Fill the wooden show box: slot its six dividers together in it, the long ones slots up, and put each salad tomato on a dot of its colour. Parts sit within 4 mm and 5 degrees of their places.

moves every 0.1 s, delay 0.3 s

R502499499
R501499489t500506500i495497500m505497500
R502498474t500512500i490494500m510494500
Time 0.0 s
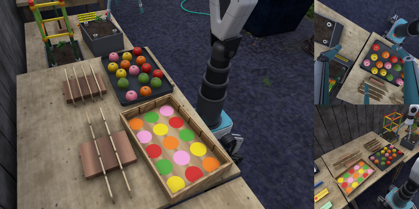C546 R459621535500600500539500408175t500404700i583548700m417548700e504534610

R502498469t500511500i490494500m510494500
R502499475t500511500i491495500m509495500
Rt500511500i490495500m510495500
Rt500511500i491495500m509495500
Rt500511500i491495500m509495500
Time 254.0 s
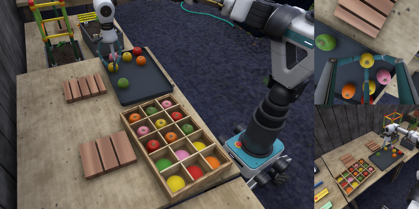C546 R446671491500600500462500593044t500472700i525515700m476514700e527591530

Rt500511497i488493496m512493496
Rt500509498i488493497
hold
Rm511493497
hold
hold
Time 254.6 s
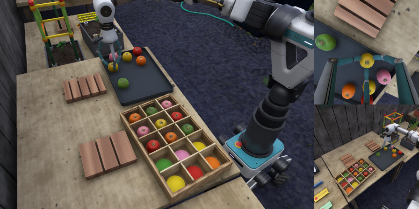C546 R446671491500600500462500593041t500474699i524514699m477514699e527591530

R502489499
R502478499
R505463495
R510454489
R520454476
R530461464500501500500
R540474453
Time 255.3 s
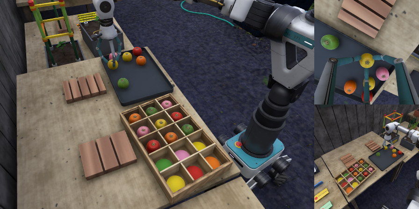C546 R446663490500600500463500593041t500474699i524514699m477514699e527589531

R546485446500502499500e500492499
R548492442
R549496441500502499500
R550498441
R550499441500502500500
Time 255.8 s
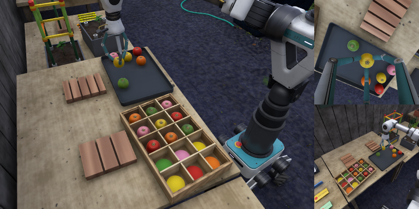C546 R460653472500600500464500593041t500474699i524514699m477514699e528585531

R550499441499502500500e491494483
R550498440499502500500e490492479
R550498440499502499500e489491474
R550498440e488491470
R549498441500502499500e488491466
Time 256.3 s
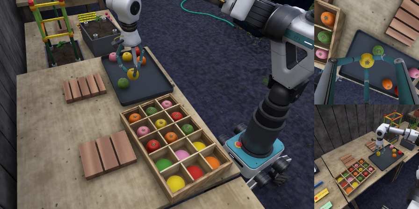C546 R479653449499600500466500594041t500474699i524514699m477514699e525582525

R550498441500502500500e487491462
R550498441500502500500e488491459
R550498441499502500500e488491456
R550499441e490492454
R549499441499502500500e491491449
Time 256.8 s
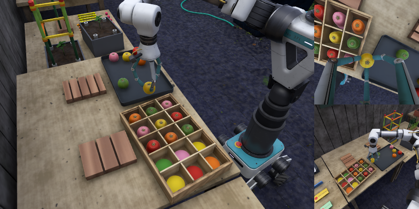C546 R497653425500600501469499595041t500474699i524514699m477513699e520578511

R549499441e494490448
R550498441500502500500
R550498441
R550499441500502499500
R549500441
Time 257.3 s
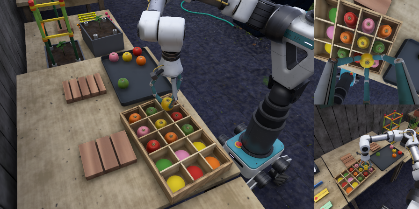C546 R516653402500600500471500596041t500474699i524514699m477513699e517573490

R548502442499502500500e507496441
R544507448499502500500e508500445
R538513456i488494497m511492497e508504452
R526523470e504511467
R515530483e501514479
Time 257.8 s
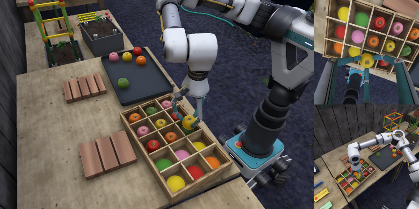C546 R534654379500600500474500596041t500474699i524514699m477513699e519571466

R507529493
R503523498
R501514500
hold
R501503500
